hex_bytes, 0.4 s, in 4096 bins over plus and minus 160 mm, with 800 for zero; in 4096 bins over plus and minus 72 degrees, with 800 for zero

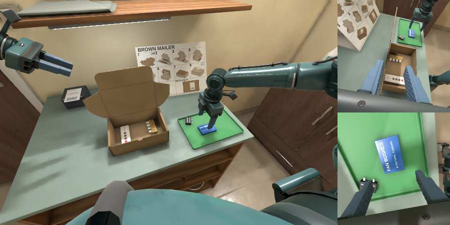R 165 471 427, -1 100 1, 32 1 -95, 74. L -326 220 420, 78 57 25, 31 0 -95, 37. Base. Head -18 45. Camera 563, 0 71 71, 100 0 0

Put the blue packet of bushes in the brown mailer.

91D808A128017FF7E453D800800800800800800A9F800800800800800
